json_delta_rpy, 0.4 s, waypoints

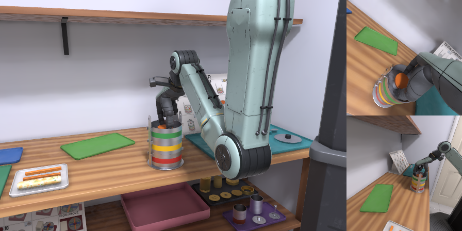R 449 -208 143, 0 0 -100, 82 -57 0, 33, tips 20 19 148, 20 90 150, 8 54 76, -13 51 68. Base. Camera -114 542 433, 56 -79 -26, -82 -58 1

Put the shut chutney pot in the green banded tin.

{"arm": {"position": {"x": 0.0, "y": 0.0, "z": 0.4}, "grip": 0.30, "thumb": {"thumb_x": 0.2, "thumb_y": -1.4, "thumb_z": -0.1}, "index": {"index_x": -0.1, "index_y": 1.1, "index_z": 0.0}, "middle": {"middle_x": 0.0, "middle_y": 0.0, "middle_z": -0.1}, "ring": {"ring_x": 0.0, "ring_y": -0.4, "ring_z": 0.5}}}
